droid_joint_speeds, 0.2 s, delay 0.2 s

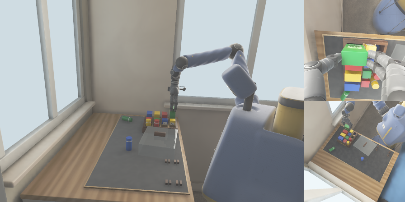R joints 150 40 -131 121 -71 38 35, 616 -260 166, 0 0 -100, -57 82 0, 65, tips 0 -44 177, 15 43 178, -15 43 178. Torso joints 390. Base. Camera -148 1041 672, 57 -77 -30, -79 -61 4

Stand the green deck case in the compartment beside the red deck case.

[-0.05, 0.01, 0.01, 0.04, 0.03, -0.06, 0.04, 0.67, 0.000, 0.000, 0.000, 0.000, 0.000, 0.000, 0.000, 0.000, 0.000, 0.000, 0.000, 0.000, 0.00]
